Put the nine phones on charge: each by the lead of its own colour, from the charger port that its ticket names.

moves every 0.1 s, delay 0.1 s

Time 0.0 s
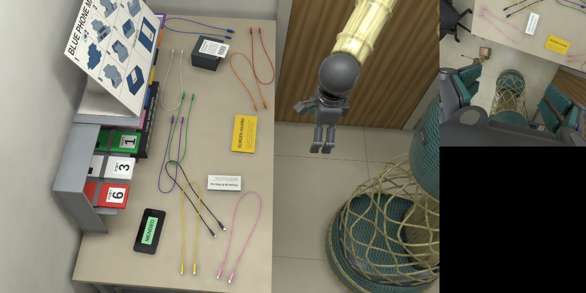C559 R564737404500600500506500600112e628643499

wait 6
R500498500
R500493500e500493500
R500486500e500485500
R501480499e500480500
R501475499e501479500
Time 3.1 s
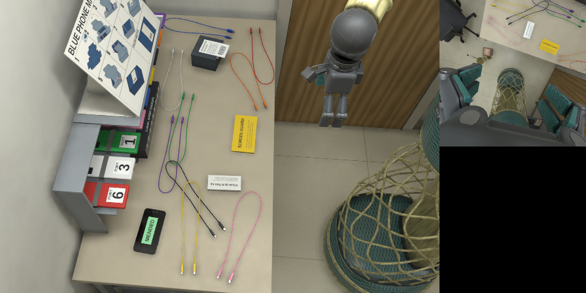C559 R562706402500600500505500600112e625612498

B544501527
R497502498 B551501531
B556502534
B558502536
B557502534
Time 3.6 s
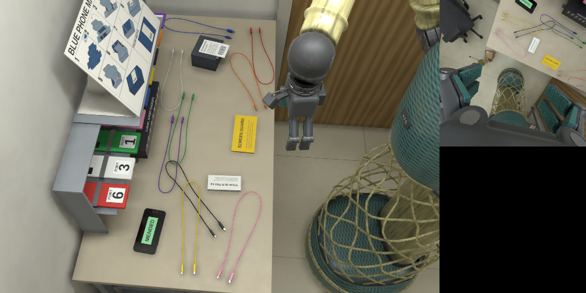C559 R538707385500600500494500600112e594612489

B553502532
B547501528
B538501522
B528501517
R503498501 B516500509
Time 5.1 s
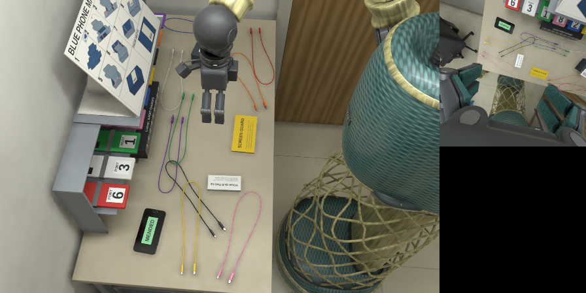C559 R495707409500600500512500599112e564612498

B508500472
R501500498 B503500487
R501500496
hold
hold
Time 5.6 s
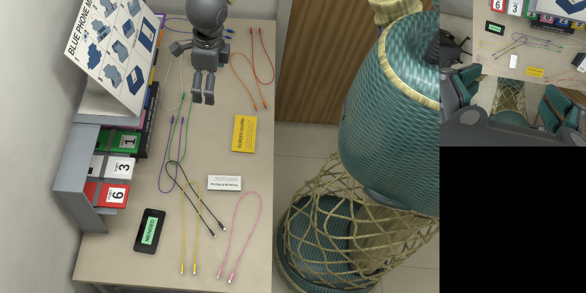C559 R492707419500600500519500598112e568612505

hold
hold
hold
hold
hold
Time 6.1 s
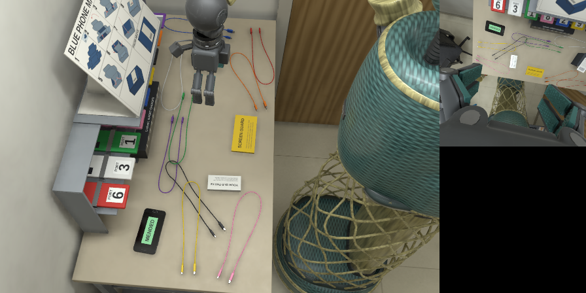C559 R492707419500600500519500598112e568612505

hold
hold
hold
hold
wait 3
B500500493
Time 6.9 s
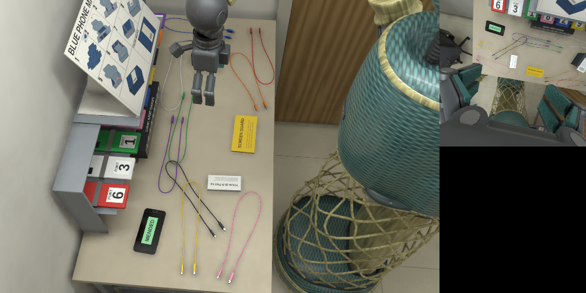C559 R492707419500600500519500598112e568612505

B500500479
B500500462
R501499503 B500500449
B500500439
B500500433
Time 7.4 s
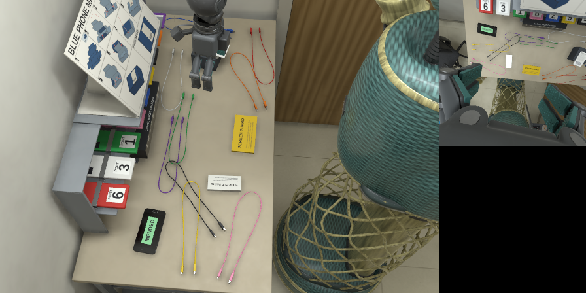C559 R492707434500600500529500596112e577612512

B500500431
B500500434
B500500441
B500500452
B500500465
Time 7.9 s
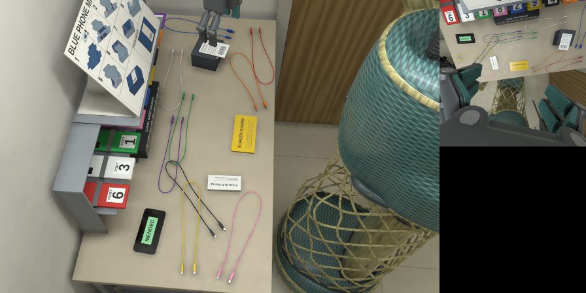C559 R500707470500600500552500586112e601612525

B500500481
R499500498
R498500497
R499500498
hold
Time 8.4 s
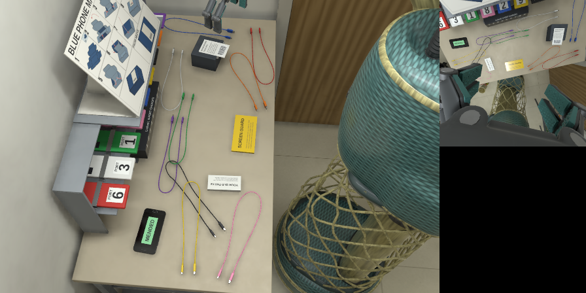C559 R503707479500600500557500582112e607612527

hold
hold
hold
hold
R500500499
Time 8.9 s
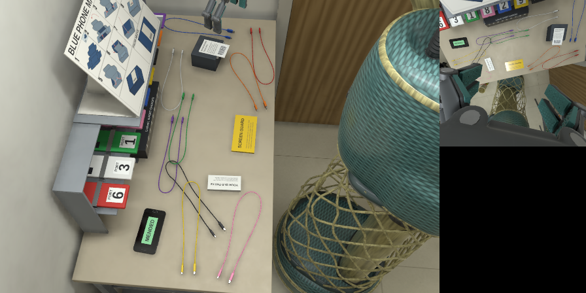C559 R503707479500600500557500582112e607612527

R499502498499499500500
R498505495496498500500
R496509491493498501500e495505507
R494513487491497501500e493506507
R493516483488496502500e490510511
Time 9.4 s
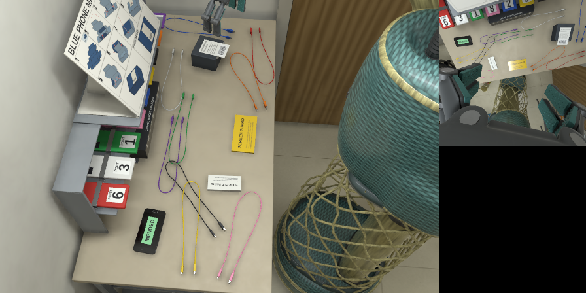C559 R502709477500600495556505583112e606613529

R490517480486496503500e488514516
R489518478484496503500e486517518
R487519476482496504500e485519520
R485519475480497506500e484522522
R484518474480499507500e484525524
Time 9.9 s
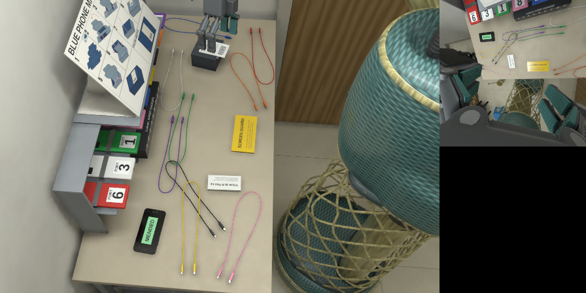C559 R497719466497595468548529582112e599621536

R482518475479501507500e483528525
R480517478479502508500e483530526
R478516481480504509500e483532527
R476516485481507509500e483535527
R475518490483509509500e484537527
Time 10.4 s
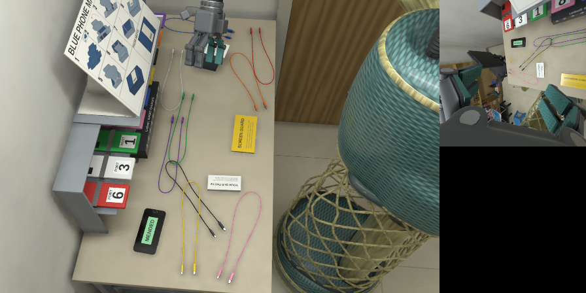C559 R487728453484575436543563564112e589636548

R475520496485511509500e485538526
R475522501487513508500e487539525
R476525505489514506500e488540523
R478528509492514505500e489540522
R481531512494515504500e491538520
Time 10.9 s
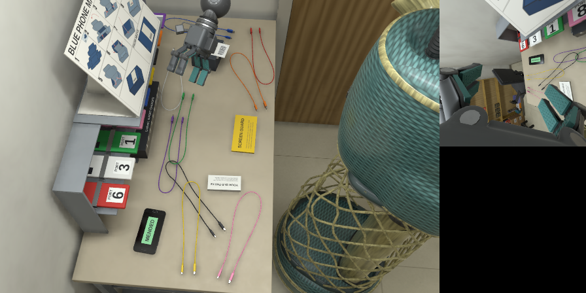C559 R473740451460553425543583536112e581656561

R484534515496515502500
R487536517499515500500
R491536517500514499500
R495536515501512498500e496531513
R498534514502510497500e497528511
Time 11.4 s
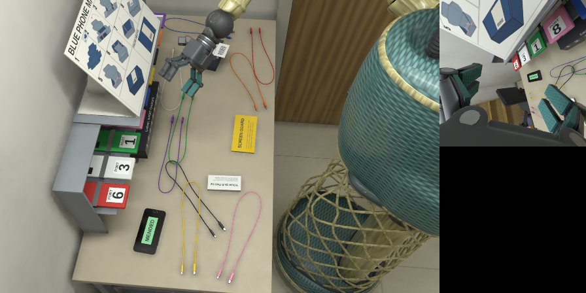C559 R465758459440548436548586519112e577675570

R499531514503509497500e498524509
R501527512503507497500e498519506
R502522509503506497500e499515505
R503517506502505497500e499512503
R502513504502503498500e499508502
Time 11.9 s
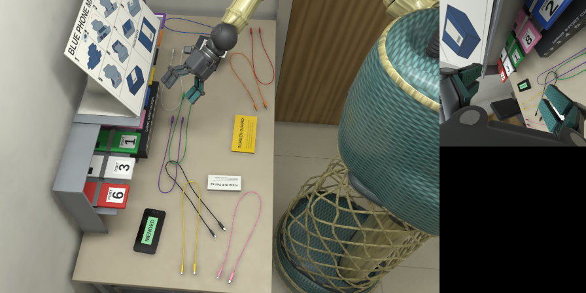C559 R465774466434554448555582515112e575688575

R501507502501501499500
hold
hold
hold
hold
hold
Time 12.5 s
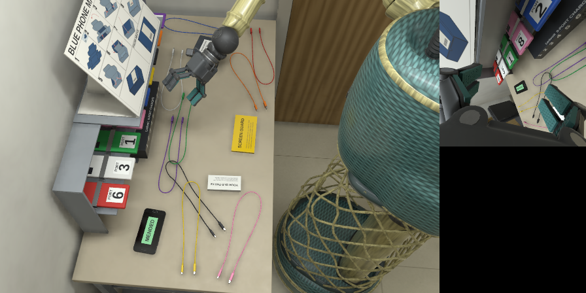C559 R465778467434556450557581515112e575690575

R499500501500501500500
R496503505501502499500
R492507511502505498500e498502499
R487511518503508497500e497507500
R483516526504511495500e496510500
R482521533505513493500e494510498
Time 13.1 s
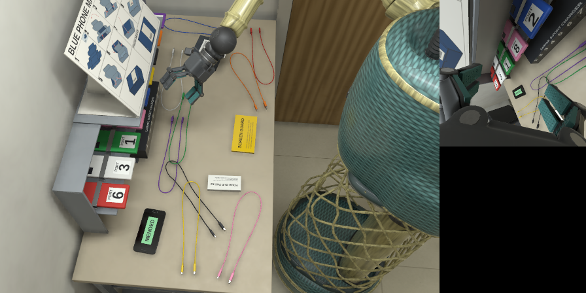C559 R462781472432559457560579512112e574691575

R483526537507514491500e493511497
R486529541508515489500e493512497
R491533543508516486500e492515497
R497536544508516483500e492515497
R503536541507514481500e492513496
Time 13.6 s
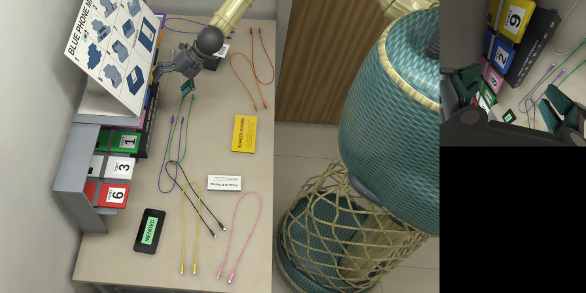C559 R454796493437575482576565503112e571698574

R510536536506512480500e492514496
R515533531505511479500e493513496
R519529526503509479500e492513495
R521525520502507479500e493514496
R521520514501505480500e494511496
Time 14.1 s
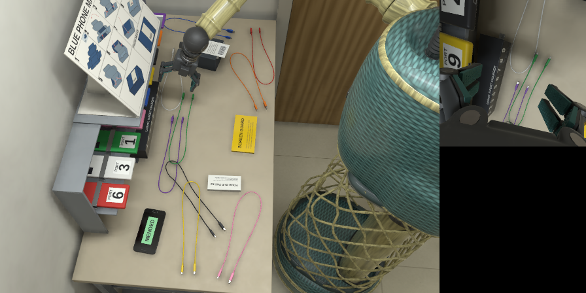C559 R460814511467595501594532490112e567706572

R520516509499503483500e494510496
R517511505498502486500
R513508503499502489500
R509505501499501492500
R504502500
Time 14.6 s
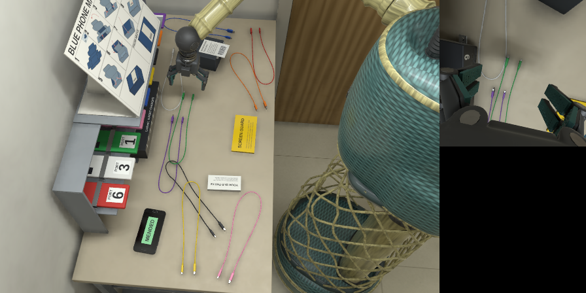C559 R469822516496600501599504483112e565711571

hold
R501500500
hold
hold
R500503500500501499460
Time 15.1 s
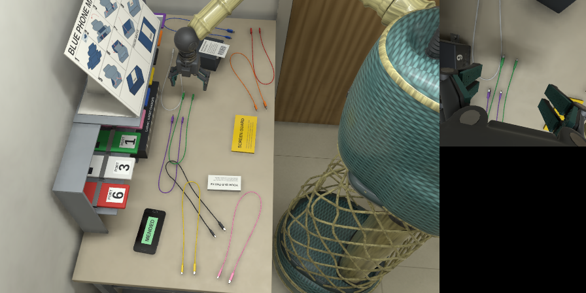C559 R470823517500600500599500483112e564712571

R500507500500501499460
R500514500500500500460
R500519500500500500467
R500523500
R500524500
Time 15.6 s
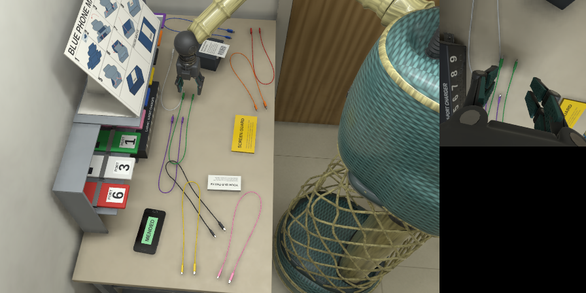C559 R471828517501600500598499483066e563715570

R500519499
R500513499
R500507500
hold
R500500500
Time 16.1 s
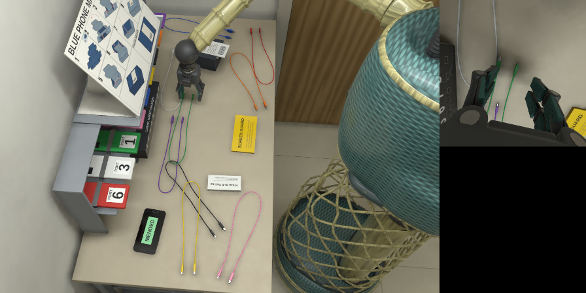C559 R470837517501600500598499483066e562721568

hold
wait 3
R500500500498500501460
R500501500496500501460
R501502501494500501460
R501502502491500502473
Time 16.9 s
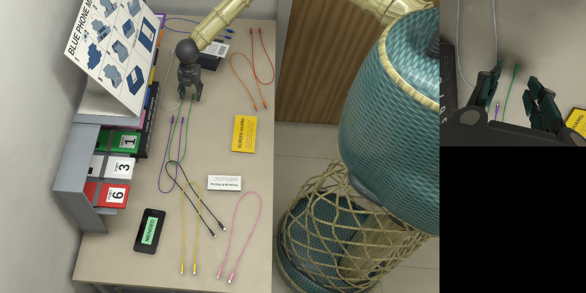C559 R470838517500600497598500482043e563722570

R501503503489500502500
R501504503488500502500
R502504502488499503500
R501503502490499503500
R501502502493500502500
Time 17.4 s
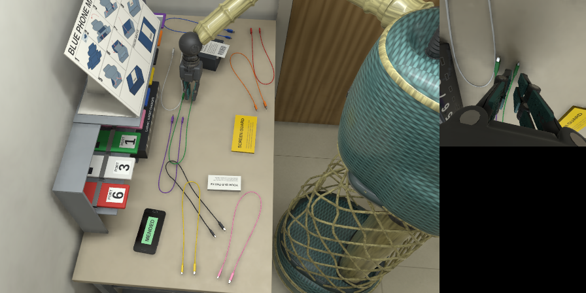C559 R471839518496597477599500483016e571731577

R500501501495500501500
R500501500497500500500
hold
hold
hold
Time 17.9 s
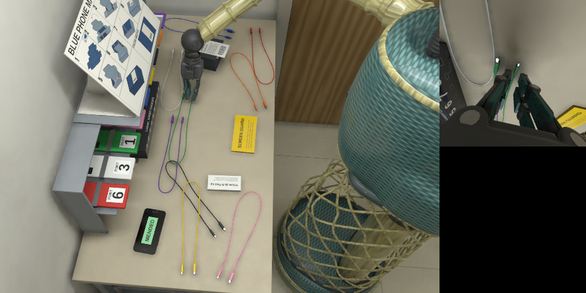C559 R471840519495595469599500483016e575735580

R500501499
R500503499
R500505500
R500505500
R501505499
R501504499
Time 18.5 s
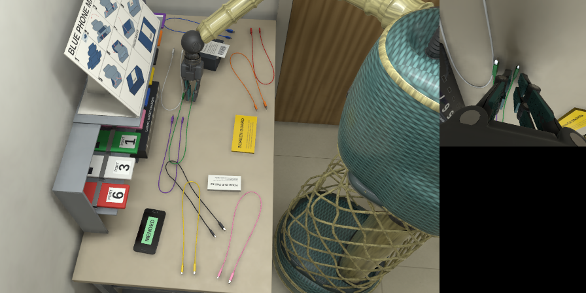C559 R471842519495595469599500483016e575736579

R500504500
R500503500
R500503499
R500502499
R500502500
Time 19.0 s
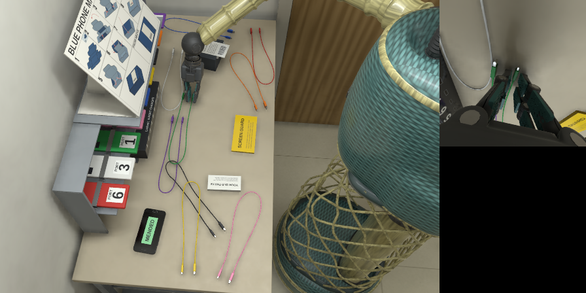C559 R471844518495595469599500483016e574737579

R500502500
R500502500
R500502500
R500502500
R500503500
R500500500
hold
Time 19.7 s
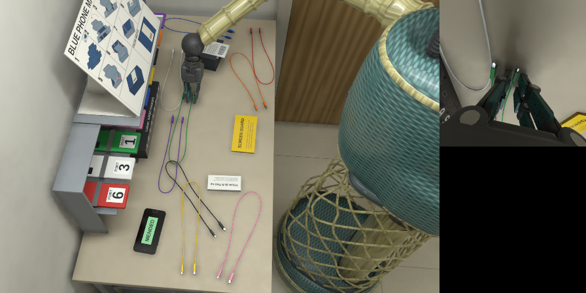C559 R471845518495595470599500483016e574738579

hold
hold
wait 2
R500500500500499500484
hold
hold
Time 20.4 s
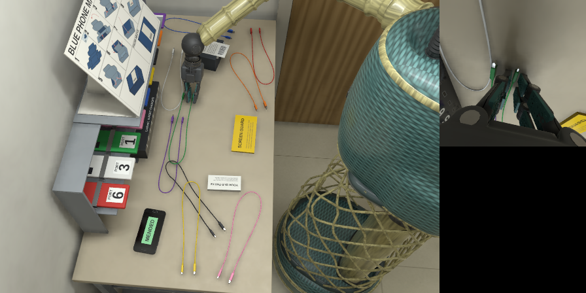C559 R471845519495595469599500484010e574738579

hold
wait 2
R501497499500501500500
R502494497
R503490495500502500500
R505488492500503500500
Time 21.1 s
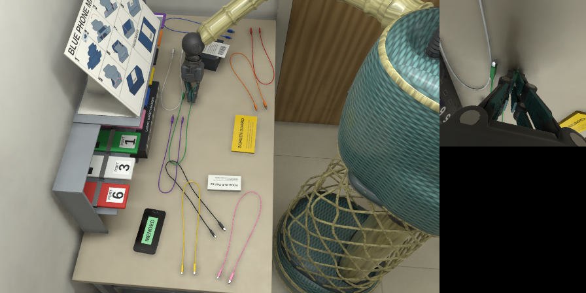C559 R472844518495595469599500483006e575737579

R508487487500505500500
R511489481500508500500
R515493476500510500500
R518496472500512499500
R519498470499513499500
